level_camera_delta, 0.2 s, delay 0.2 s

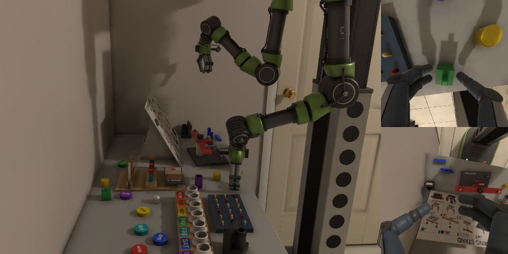R 70 212 1694, 1 100 0, 34 0 -94, 46, tips 0 -32 130, 12 31 131, -12 31 131. L 179 550 1158, 0 100 -1, 18 1 98, 46, tips 0 32 146, 12 -31 147, -12 -31 146. Base. Camera 578, 1 28 96, 100 -2 0

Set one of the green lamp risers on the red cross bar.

R500500500500500500501t500500500i500500500m500500500 L500499500500500500488t500493500i500507500m500506500 B500500500
